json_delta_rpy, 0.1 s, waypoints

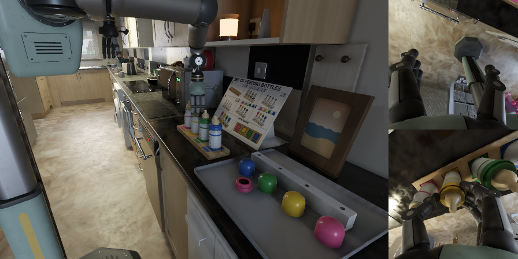R 587 -75 1051, 0 1 -100, -57 -82 -1, 50, tips 0 -35 144, 23 21 146, 0 32 146, -23 22 146. L 364 320 1299, 0 1 -100, 0 -100 -1, 126, tips 0 76 145, 23 -74 147, 0 -74 147, -23 -74 147. Base. Camera -18 -794 1331, 59 72 -37, 77 -63 0

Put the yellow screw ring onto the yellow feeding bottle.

{"right": {"position": {"x": -2.7, "y": -0.2, "z": -3.0}, "rotation": {"roll": -0.8, "pitch": 0.2, "yaw": -32.6}, "grip": 0.28, "thumb": {"thumb_x": 0.0, "thumb_y": 26.4, "thumb_z": -7.7}, "index": {"index_x": 0.0, "index_y": -13.8, "index_z": -4.9}, "middle": {"middle_x": 0.0, "middle_y": -15.1, "middle_z": -3.1}, "ring": {"ring_x": 0.0, "ring_y": -13.5, "ring_z": -4.4}}, "left": {"position": {"x": 0.1, "y": -0.4, "z": -0.1}, "rotation": {"roll": -0.3, "pitch": 0.2, "yaw": 0.1}}, "base": {"forward": 0.0, "left": 0.2, "turn_left": 0.0}}
